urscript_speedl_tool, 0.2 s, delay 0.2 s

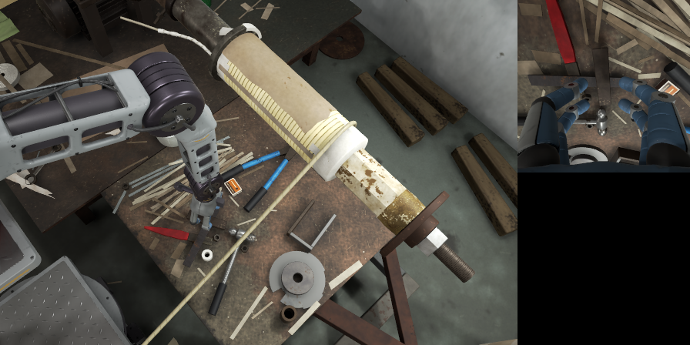R -95 1243 448, -3 100 -2, 33 2 94, 43, tips 19 -30 147, 18 30 147, -18 31 147, -18 -31 147. Camera 1321, 4 90 42, 100 -5 0

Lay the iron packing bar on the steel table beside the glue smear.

speedl(in_tool([-0.006, 0.003, 0.077, 0.04, 0.00, -0.01]), a=5)
rq_move(174)
set_thumb([0.000, -0.021, 0.010])
set_index([0.000, 0.032, 0.010])
set_middle([0.000, 0.027, 0.009])
set_ring([0.000, -0.028, 0.010])
